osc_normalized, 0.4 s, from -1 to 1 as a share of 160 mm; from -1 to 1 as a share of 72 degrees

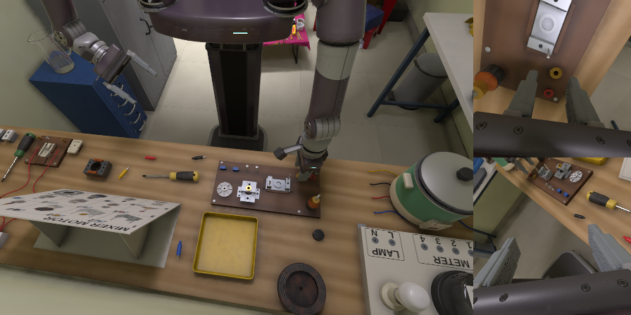R 302 -207 246, 25 79 -56, 76 -52 -39, 94. L 440 293 82, 1 -1 -100, -99 -17 -1, 40. Base. Camera 789 165 738, -49 -10 -87, -14 99 -4

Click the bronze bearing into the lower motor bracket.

[0.000, 0.000, 0.000, 0.000, 0.000, 0.000, -1.00, -0.012, 0.007, -0.026, 0.000, 0.000, 0.000, 0.14, 0.000, 0.000, 0.000]
